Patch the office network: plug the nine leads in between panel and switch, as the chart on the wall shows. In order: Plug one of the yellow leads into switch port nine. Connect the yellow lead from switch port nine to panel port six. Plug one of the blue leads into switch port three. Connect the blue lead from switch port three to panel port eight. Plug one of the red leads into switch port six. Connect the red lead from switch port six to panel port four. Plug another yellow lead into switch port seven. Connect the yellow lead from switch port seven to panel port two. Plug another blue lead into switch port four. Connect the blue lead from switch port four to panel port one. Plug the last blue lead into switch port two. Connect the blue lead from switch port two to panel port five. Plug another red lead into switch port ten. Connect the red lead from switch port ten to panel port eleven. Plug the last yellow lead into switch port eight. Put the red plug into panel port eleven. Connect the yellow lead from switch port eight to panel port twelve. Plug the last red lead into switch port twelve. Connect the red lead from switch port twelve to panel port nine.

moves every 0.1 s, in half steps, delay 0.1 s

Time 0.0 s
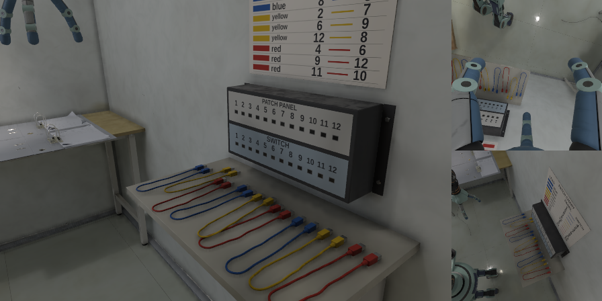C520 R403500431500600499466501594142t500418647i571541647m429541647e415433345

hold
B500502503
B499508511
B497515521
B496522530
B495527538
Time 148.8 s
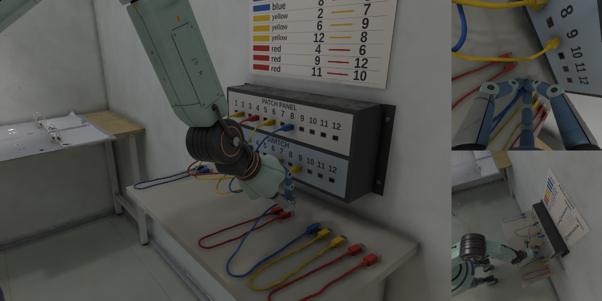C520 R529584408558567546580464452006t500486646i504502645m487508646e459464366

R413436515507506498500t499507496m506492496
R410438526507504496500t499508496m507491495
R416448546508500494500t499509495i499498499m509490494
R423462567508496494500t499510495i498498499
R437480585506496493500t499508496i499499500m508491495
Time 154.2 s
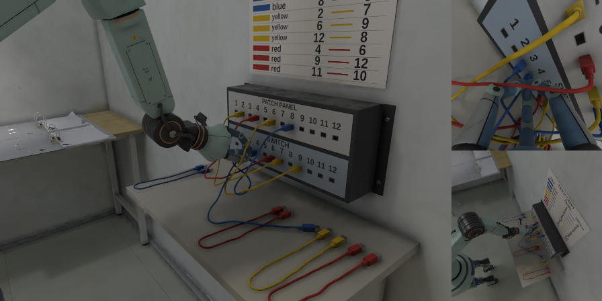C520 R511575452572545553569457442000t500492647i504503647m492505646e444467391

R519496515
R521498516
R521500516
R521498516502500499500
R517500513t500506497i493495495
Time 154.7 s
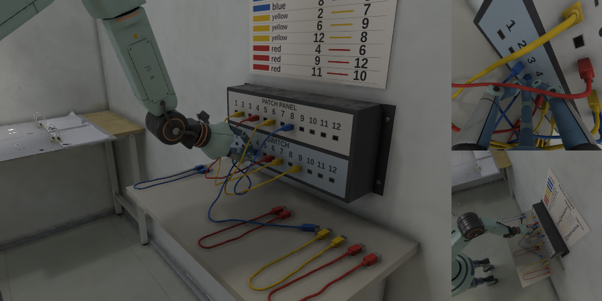C520 R513574453572546552569457442000t500492647i504503647m491505646e444467391

R509502506t500503498i497497497m506497497
R498502499t500497499i505502499m500501499
R496504499t500493500i510505500m496503500
Rm495503500
Rt500494501
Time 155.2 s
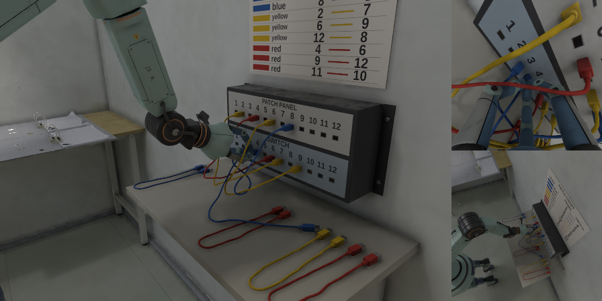C520 R512574453572545553569457442004t500489646i507504646m491506646e444467391

Rt500498500
hold
Rt500498500i503501500m498501500
R485490488t500497500i503502500m497502500
R463478474i503501500
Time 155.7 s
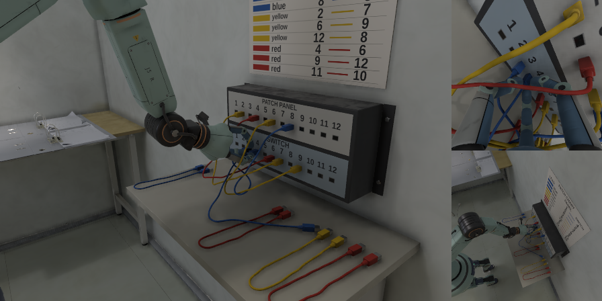C520 R512574453572544553569457442017t500483646i514508647m486508646e444467391

R446474461t500488500i510506500m490506500
R434478452
R428486450500502500500
R428492450t500497500
R439496457500500500500
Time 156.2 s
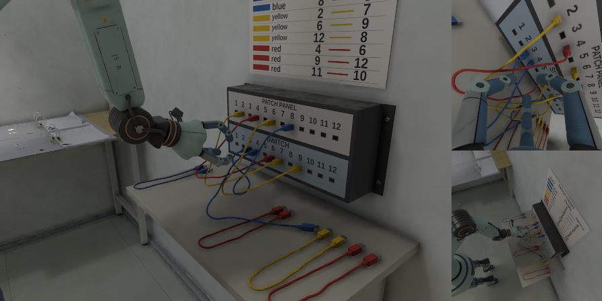C520 R495569441573544553569457441040t500471647i524514647m476514646e437458387

R455496467
R474500481
R489500493
hold
hold
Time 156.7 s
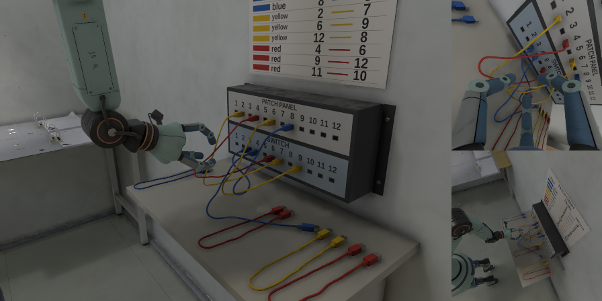C520 R487568435573544553569457442042t500471647i525514647m475514646e433455386

R510504492507510506500t500502500i498499500m501499500
R521508483513522514500t500509500i493496500m506496500
R529512475520534520500t500508497i490494496m509494496
R535514470525542521500t500504500i497498500m503498500
R537516468529546522500t500504501i497498501m503499501
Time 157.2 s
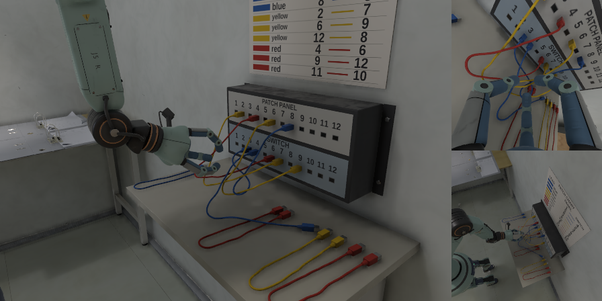C520 R492570430577547543560472425027t500478645i518510645m481510645e434455386

R540516467530548520500t500501502
R540516467532548519500t500503500m502499501
R538516466533548517500t500508497i491495496m508495497
R537514468533548515500t500517492i480488488m520488489
R537514470534546513500t500500501i501500500m501499500
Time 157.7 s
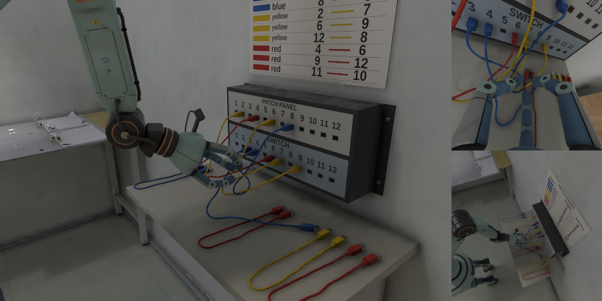C520 R503575421583552522522506403016t500484645i514508645m485509645e437458387

R535516468534546513500i506503503
R537514468534548511500t500491504
R536514472535548509500
R534516472537546508500
R534514472538546506500
